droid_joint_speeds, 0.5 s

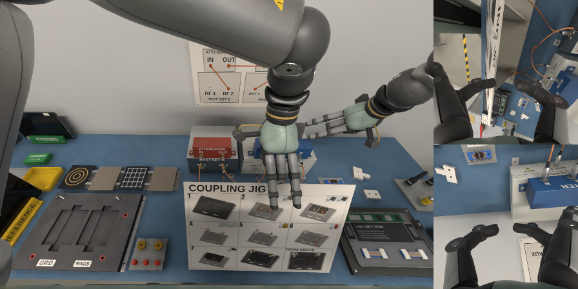R joints 133 70 -127 113 -72 0 42, 547 -409 237, 38 0 -93, 2 100 0, 22, tips 0 -20 129, 23 99 133, 0 19 131, -23 103 129. L joints 133 -8 -111 96 -49 52 27, 365 -132 279, -23 -1 -97, 97 7 -23, 30, tips 0 25 129, 23 -103 129, 0 -23 131, -23 -103 129. Torso joints 725. Base. Head 0 49. Camera 132 -3 648, 66 0 -75, 0 -100 0

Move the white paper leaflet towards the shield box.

[0.00, 0.00, 0.00, 0.00, 0.00, 0.00, 0.00, 0.83, 0.000, 0.000, 0.000, 0.000, 0.000, 0.000, 0.000, 0.000, 0.000, 0.000, 0.000, 0.000, 0.06, -0.01, 0.01, 0.05, 0.01, 0.01, -0.08, 0.76, 0.000, 0.000, 0.000, 0.000, 0.000, 0.000, 0.000, 0.000, 0.000, 0.000, 0.000, 0.000, 0.000, 0.000, 0.000, 0.000, 0.00, 0.00]
